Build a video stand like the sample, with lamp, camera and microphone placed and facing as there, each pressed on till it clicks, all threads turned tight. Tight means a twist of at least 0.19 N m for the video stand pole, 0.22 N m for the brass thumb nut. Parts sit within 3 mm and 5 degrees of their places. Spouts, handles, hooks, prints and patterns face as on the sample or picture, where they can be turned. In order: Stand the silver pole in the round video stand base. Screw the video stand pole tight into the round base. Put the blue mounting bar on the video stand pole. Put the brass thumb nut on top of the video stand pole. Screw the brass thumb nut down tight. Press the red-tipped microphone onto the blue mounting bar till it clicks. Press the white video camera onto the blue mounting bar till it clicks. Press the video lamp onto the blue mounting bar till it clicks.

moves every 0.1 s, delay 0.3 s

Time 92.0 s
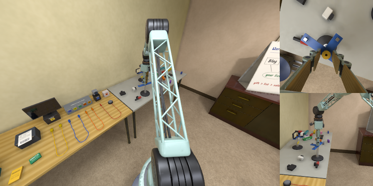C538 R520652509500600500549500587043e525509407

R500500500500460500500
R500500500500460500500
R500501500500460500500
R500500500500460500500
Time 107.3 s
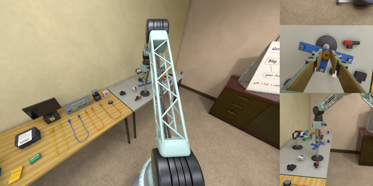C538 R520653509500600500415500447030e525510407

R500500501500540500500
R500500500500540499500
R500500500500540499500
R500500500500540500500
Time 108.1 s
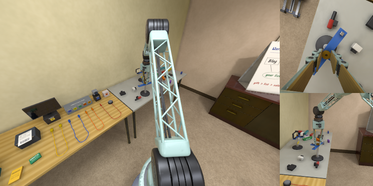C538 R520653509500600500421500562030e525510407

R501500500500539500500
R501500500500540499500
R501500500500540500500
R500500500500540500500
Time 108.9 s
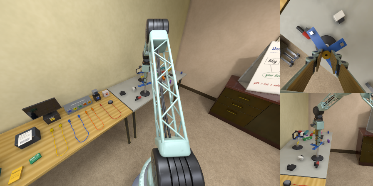C538 R520653509500600500531500595030e525509407

R501500500500540500500
R500500500500540500500
R500500500500536500500
R500500500500521500500
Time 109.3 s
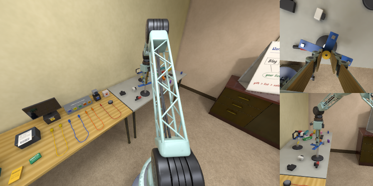C538 R520653509500600500580500560030e525509407

hold
hold
R501500500500500500513
hold
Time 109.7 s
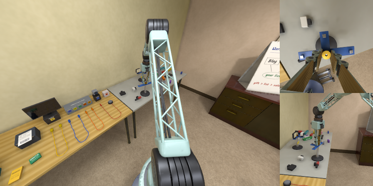C538 R520653509500600500597500523030e525510407

hold
hold
hold
R499500500500489500500
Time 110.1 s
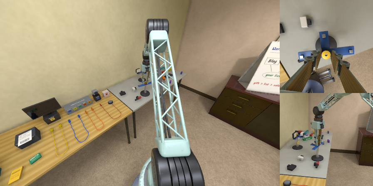C538 R520653509500600500597500523042e525510407

R499500500500473500500
R500500500500463500500
R500500500500460500500
R500500500500460500500
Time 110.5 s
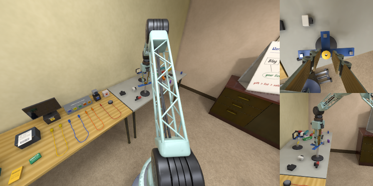C538 R520653509500600500594500534043e525510407

R500500500500460500500
R500500500499460500500
R500500500499460500500
R500500500500460500500
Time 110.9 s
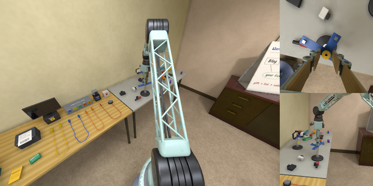C538 R520653509500600500558500581043e525509407

R500499500500460500500
R500500500500461500500
R500501500500461500500
R500500500500460500500
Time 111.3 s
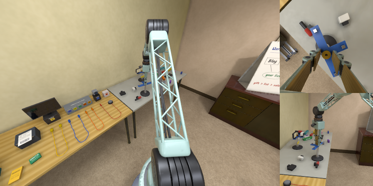C538 R520653509500600500500500600043e525510407

R500499500500460500500
R500500500500460500500
R500500500500460500500
R500500500500460500500
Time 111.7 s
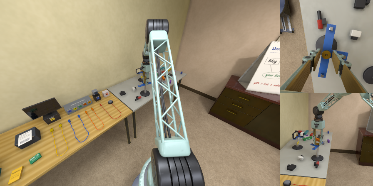C538 R520653509500600500443500582043e525510407

R500500500500460500500
R500500500500461500500
R500500500500461500500
R500501500500460500500
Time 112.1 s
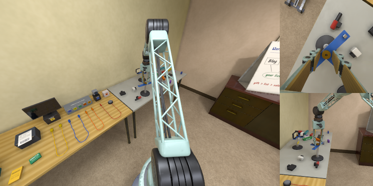C538 R520653509500600500406500535043e525510407

R500500500500460500500
R500500500500460500500
R500500500500460500500
R500500500500460500500
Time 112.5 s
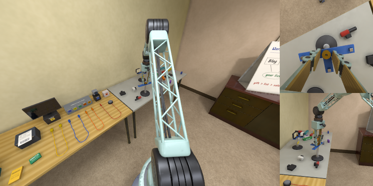C538 R520653509500600500403500475043e525510407

R500500500500460500500
R500500500500460500500
R500500500500461500500
R500500500500461500500
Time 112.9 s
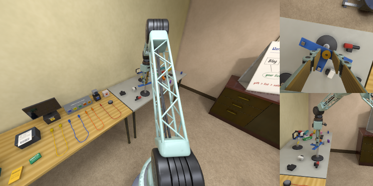C538 R520653509500600500435500424043e525510407

R500500500500460500500
R500500500500460500500
R500500500500460500500
R500500500500460500500
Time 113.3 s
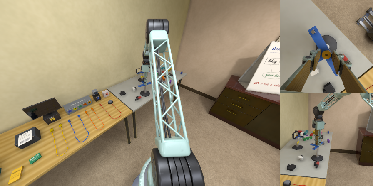C538 R520653509500600500490500401043e525510407

R500500500500460500500
R500500500500460500500
R500500500500461500500
R500500500500461500500
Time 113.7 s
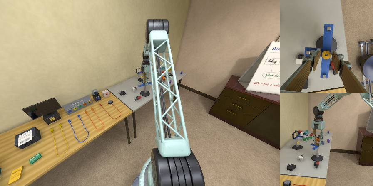C538 R520653509500600500549500413043e525510407

R500500500500461500500
R500500500500474500500
R500500500500490500500
hold
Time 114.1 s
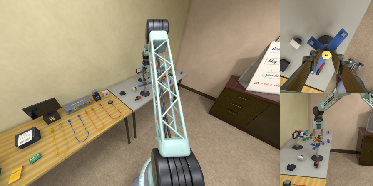C538 R520653509500600500590500456043e525510407

R500500500500500500460
R500500500500500500460
R500500500500501500460
R500500500500501500467
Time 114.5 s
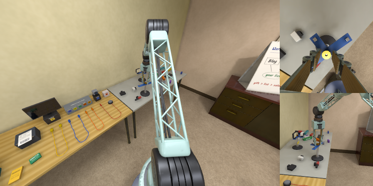C538 R520653509500600500596500471043e525510407

hold
hold
R500500500500501500500
R500500500500513500500
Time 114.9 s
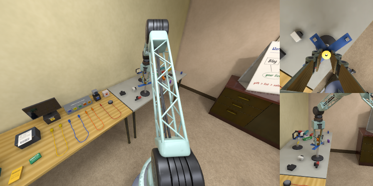C538 R520653509500600500596500471030e525510407

R500500500500530500500
R500500500500538500500
R500500500500539500500
R500500500500540500500
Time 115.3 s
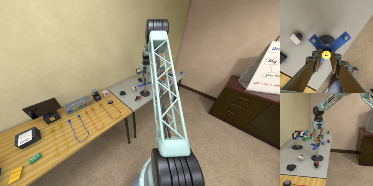C538 R520653509500600500590500457030e525510407

R500500500500540500500
R500500500500540500500
R500500500500540500500
R500500500500540500500
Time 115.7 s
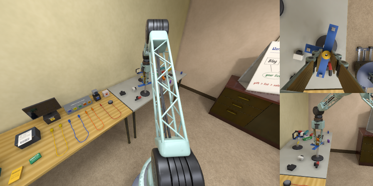C538 R520653509500600500550500413030e525510407

R500500500500540499500
R500500500500540499500
R500500500500540500500
R500500500500540500500
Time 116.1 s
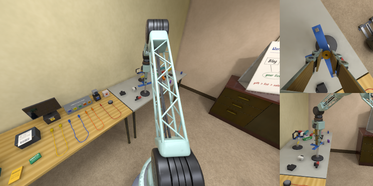C538 R520653509500600500491500400030e525510407

R500500500500540499500
R500500500500540500500
R500500500500539500500
R500500500500539499500
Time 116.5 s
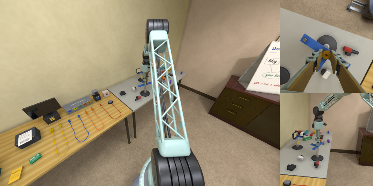C538 R520653509500600500436500423030e525510407

R500500500500540500500
R500500500500540500500
R500500500500540499500
R500500500500540500500
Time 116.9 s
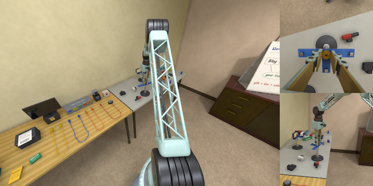C538 R520653509500600500404500473030e525510407

R500500500500540500500
R500500500500540499500
R500500500500540500500
R500500500500540500500
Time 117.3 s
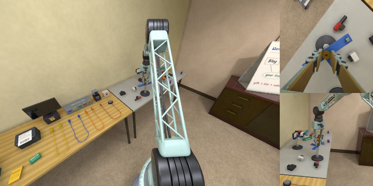C538 R520653509500600500406500534030e525510407

R500500500500540500500
R500500500500540500500
R500500500500540500500
R500500500500540500500
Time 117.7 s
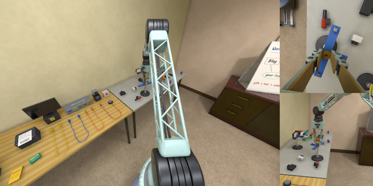C538 R520653509500600500442500581030e525510407

R500500500500540500500
R500500500500540500500
R500500500500539500500
R500500500500540500500
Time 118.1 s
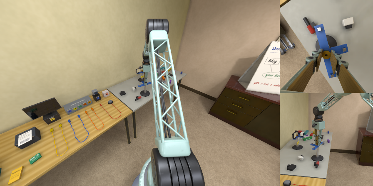C538 R520653509500600500499500600030e525510407

R500500500500540500500
R500500500500540500500
R500500500500540500500
R500500500500539500500
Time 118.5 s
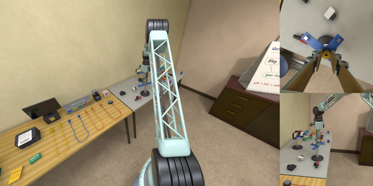C538 R520653509500600500556500583030e525510407

R500500500500537500500
R500500500500523500500
R500500500500508500500
hold
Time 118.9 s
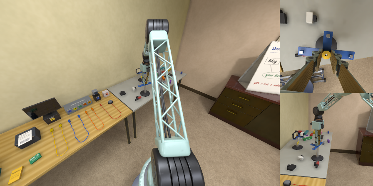C538 R520653509500600500593500536030e525510407

hold
R500500500500500500513
hold
hold
hold
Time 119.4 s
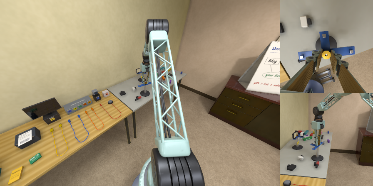C538 R520653509500600500597500523030e525510407

R500500500500491500500
R500500500500475500500
R500500500500463500500
R500499500500460500500
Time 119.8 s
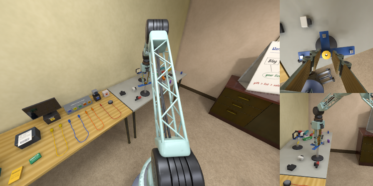C538 R520653509500600500597500523043e525510407

R500499500500460500500
R500500500500460500500
R500501500500460500500
R500500500500460500500
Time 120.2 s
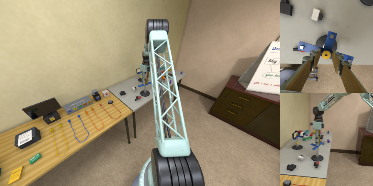C538 R520653509500600500576500566043e525510407

R500500500500460500500
R500500500499460500500
R500500500499461500500
R500500500500461500500
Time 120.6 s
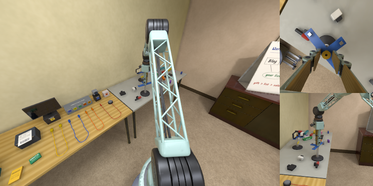C538 R520653509500600500524500597043e525510407

R501500500500460500500
R500500500500460500500
R500500500500460500500
R500499500500461500500
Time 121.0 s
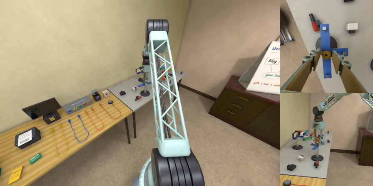C538 R520653509500600500465500594043e525510407

R500500501500460500500
R500501500500460500500
R500500500500460500500
R500499500500460500500
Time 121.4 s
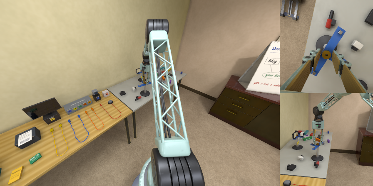C538 R520653509500600500417500556043e525510407

R500500500500461500500
R500500500500461500500
R500500500500460500500
R500500500500460500500
